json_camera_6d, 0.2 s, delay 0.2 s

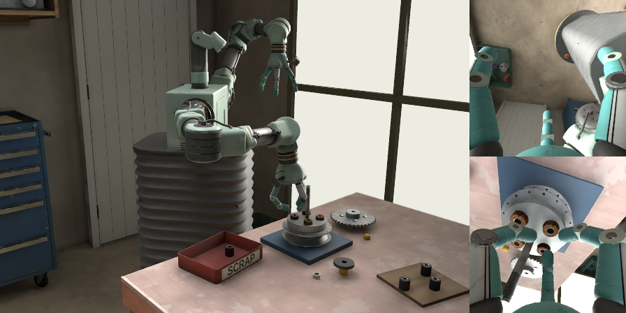R 182 158 1423, 16 96 24, -42 -15 89, 34, tips 0 -25 133, 22 12 133, -21 12 133. L 176 -275 1942, 0 97 26, -17 26 -95, 142, tips 0 82 147, 71 -41 147, -71 -41 147. Base. Camera 636, 0 -97 -26
{"right": {"position": [0.182, 0.158, 1.423], "rotation": [-0.892, 0.247, -0.380, -0.423, -0.154, 0.893], "gripper": 0.034, "thumb": [0.000, -0.025, 0.133], "index": [0.022, 0.012, 0.133], "middle": [-0.021, 0.012, 0.133]}, "left": {"position": [0.176, -0.275, 1.942], "rotation": [0.986, 0.044, -0.160, -0.166, 0.255, -0.953], "gripper": 0.142, "thumb": [0.000, 0.082, 0.147], "index": [0.071, -0.041, 0.147], "middle": [-0.071, -0.041, 0.147]}, "base": [0.000, 0.000, 0.000]}

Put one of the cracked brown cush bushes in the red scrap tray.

{"right": {"position": [0.183, 0.184, 1.430], "rotation": [-0.891, 0.249, -0.378, -0.422, -0.154, 0.893], "gripper": 0.034, "thumb": [0.000, -0.025, 0.133], "index": [0.022, 0.012, 0.133], "middle": [-0.022, 0.013, 0.133]}, "left": {"position": [0.176, -0.275, 1.942], "rotation": [0.986, 0.043, -0.160, -0.166, 0.255, -0.953], "gripper": 0.142, "thumb": [0.000, 0.082, 0.147], "index": [0.071, -0.041, 0.147], "middle": [-0.071, -0.041, 0.147]}, "base": [0.000, 0.000, 0.000]}
